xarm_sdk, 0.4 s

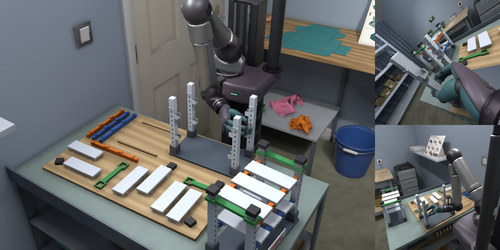R 344 254 145, -12 97 -21, 99 11 -5, 15, tips 15 31 124, 24 61 125, 6 62 125, -10 43 56, -22 42 51. Base. Camera 1461 785 969, -68 -49 -55, -57 82 -2
arm.set_servo_cartesian([343.9, 254.1, 145.0, -166.1, -77.3, 82.6])
arm.set_gripper_position(136)
arm.move_thumb(14.6, 30.9, 124.1)
arm.move_index(23.8, 61.0, 125.0)
arm.move_middle(5.8, 61.6, 124.9)
arm.move_ring(-9.9, 43.0, 55.9)
arm.move_little(-21.9, 41.7, 50.8)
base.move(0.0, 0.0, 0.0)

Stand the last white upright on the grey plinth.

arm.set_servo_cartesian([343.4, 253.8, 125.9, -166.0, -77.3, 82.5])
arm.set_gripper_position(6)
arm.move_thumb(17.0, 46.1, 119.8)
arm.move_index(22.3, 53.8, 122.1)
arm.move_middle(6.2, 54.4, 122.1)
arm.move_ring(-10.0, 43.2, 55.9)
arm.move_little(-21.2, 40.8, 51.4)
base.move(0.0, 0.1, 0.0)
